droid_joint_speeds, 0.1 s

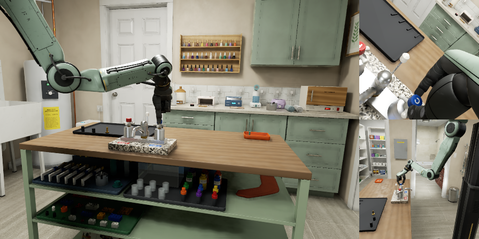R joints 42 19 86 33 -88 -61, 566 -273 964, 0 0 -100, 92 40 0, 9, tips 20 37 148, 21 75 150, 8 54 76, -14 52 67. Torso joints 796. Base. Camera -340 -804 1143, 89 42 -17, 43 -90 2

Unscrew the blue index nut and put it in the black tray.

[0.00, 0.49, -0.78, 0.22, -0.66, -1.42, 1.00, 0.000, 0.000, 0.000, 0.000, 0.000, 0.000, 0.000, 0.000, 0.000, 0.000, 0.000, 0.000, 0.000, 0.000, 0.000, 0.00]
